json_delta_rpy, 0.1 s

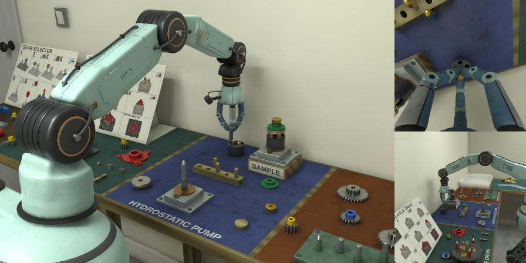R 651 13 105, 0 0 -100, 78 63 0, 7, tips 0 -11 146, 10 6 146, -11 6 147. Base. Camera -508 -736 657, 73 57 -38, 60 -80 -3

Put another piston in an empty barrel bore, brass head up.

{"arm": {"position": {"x": 0.4, "y": -0.1, "z": -3.4}, "grip": 0.00, "thumb": {"thumb_x": 0.0, "thumb_y": -1.9, "thumb_z": 0.9}, "index": {"index_x": 2.0, "index_y": 1.0, "index_z": 1.4}, "middle": {"middle_x": -1.9, "middle_y": 1.4, "middle_z": 1.9}}}
